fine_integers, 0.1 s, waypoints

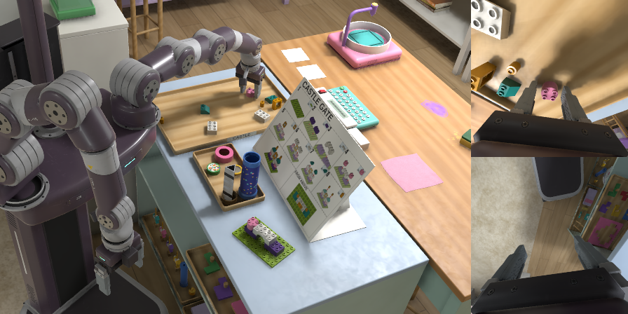R 323 -133 148, 0 0 -100, 0 100 0, 94. L 23 796 26, -3 19 -98, -99 -17 0, 49. Base. Camera 985 -687 1325, -41 61 -68, 79 61 7
32271,-13314,14811,3,-31403,23,9400,2299,79623,2558,-23024,19403,2160,4851,0,0,0

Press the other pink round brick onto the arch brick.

32353,-13337,14790,3,-31405,5,9400,2293,79571,2588,-22992,19434,2153,851,0,0,1
